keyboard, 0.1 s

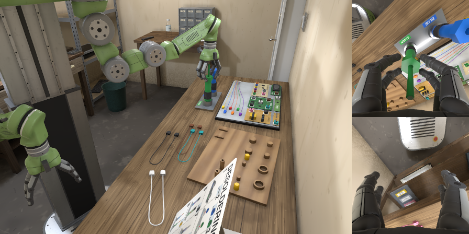R -414 586 555, 0 100 0, 78 0 63, 126, tips 18 -74 147, 18 74 147, -18 74 147, -18 -74 147. L 153 458 1157, 0 100 0, 84 0 54, 39, tips 19 28 147, 18 -28 147, -18 -27 147, -18 28 146. Base. Camera 1427, -1 51 86, 100 3 0

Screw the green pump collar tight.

L> r1 q12 middle 0 -1 0
